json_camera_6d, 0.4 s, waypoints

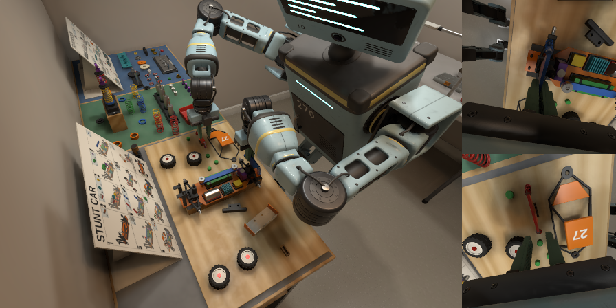R -107 -80 954, -4 67 74, 89 -32 34, 25. L 66 9 844, -4 68 73, -88 32 -35, 4. Base. Camera 742, 4 -68 -73
{"right": {"position": [-0.107, -0.080, 0.954], "rotation": [-0.462, -0.668, 0.583, 0.886, -0.316, 0.340], "gripper": 0.025}, "left": {"position": [0.066, 0.009, 0.844], "rotation": [0.472, 0.658, -0.586, -0.881, 0.320, -0.350], "gripper": 0.004}, "base": [0.000, 0.000, 0.000]}

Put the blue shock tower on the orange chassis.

{"right": {"position": [-0.109, -0.064, 0.973], "rotation": [-0.470, -0.657, 0.589, 0.882, -0.320, 0.347], "gripper": 0.025}, "left": {"position": [0.067, 0.010, 0.848], "rotation": [0.471, 0.658, -0.587, -0.881, 0.319, -0.349], "gripper": 0.000}, "base": [0.000, 0.000, 0.000]}
